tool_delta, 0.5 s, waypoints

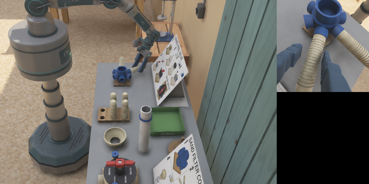R 12 1126 1565, -46 84 -30, -55 -1 83, 52. Base. Camera 1192, 2 65 76, 100 -3 0

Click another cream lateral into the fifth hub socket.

R541474462494480517500 B500500500
